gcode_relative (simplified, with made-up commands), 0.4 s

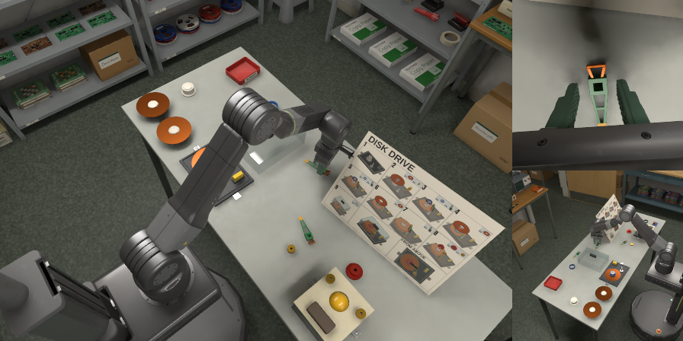R 697 -5 28, 0 0 -100, -96 -28 0, 42. Base. Camera 81 -389 1100, 33 41 -85, 79 -62 1

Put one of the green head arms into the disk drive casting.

G91 G1 X-1.0 Y-0.6 Z-11.6 A0.0 B0.2 C-0.4 S42.0
